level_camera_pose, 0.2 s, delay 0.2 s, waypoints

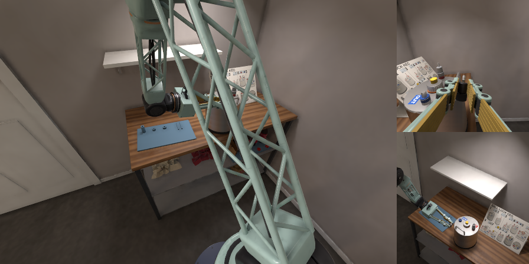R 110 388 689, 86 23 45, 40 23 -89, 23. Camera 658, 0 66 75, 100 0 0
R528597422586523545540523411023

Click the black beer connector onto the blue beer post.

R521591445575489565566505425015
